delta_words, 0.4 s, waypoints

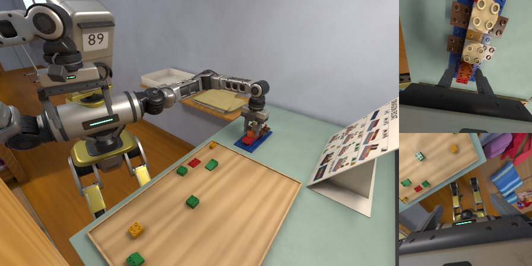R -288 244 436, 0 100 0, -83 0 -56, 110. L 247 497 760, 0 100 0, 76 0 -65, 46. Base. Camera 563, 1 56 83, 100 -1 0

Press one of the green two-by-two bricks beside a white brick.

R right 0 L left 22 up 44 near 16 tipaway 0 B500500500
